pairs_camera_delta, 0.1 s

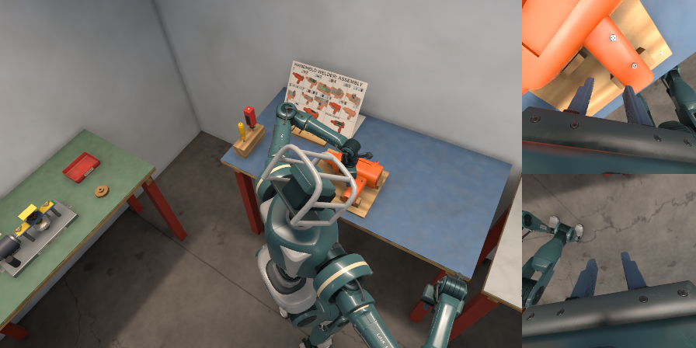R 578 454 1223, 12 59 80, 84 37 -40, 38. L 383 24 1616, 12 60 79, -1 79 -61, 46. Base. Camera 1471, -12 -59 -80

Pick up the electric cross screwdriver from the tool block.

R: position x=+0 y=+0 z=+0 rotation rx=+0.0 ry=+0.1 rz=+0.0 | L: position x=-40 y=-33 z=+14 rotation rx=-0.6 ry=-3.0 rz=-4.0 grip=+20 | base forward=+0 left=+0 turn_left=+0.0
